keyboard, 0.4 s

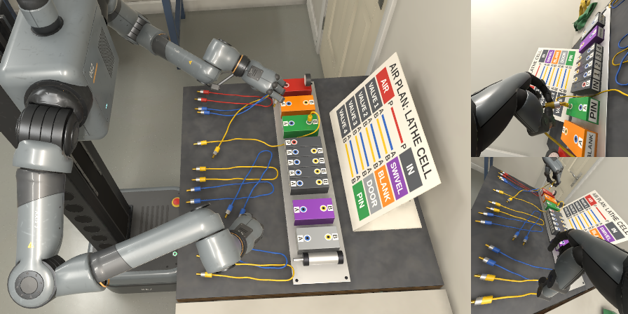R -30 1001 389, -1 100 0, 54 0 84, 39, tips 17 9 116, 27 84 117, 6 44 75, -13 40 67. L 86 988 839, 59 80 11, -63 37 68, 0, tips 16 -34 107, 25 -57 109, 6 -45 63, -14 -43 56. Base. Camera 1137, -4 84 54, 100 5 0

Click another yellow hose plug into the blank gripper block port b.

L> d36 r13 w27 i9 e6 l12 x1 thumb 0 -1 -1 index 0 1 -1 ring 0 0 1
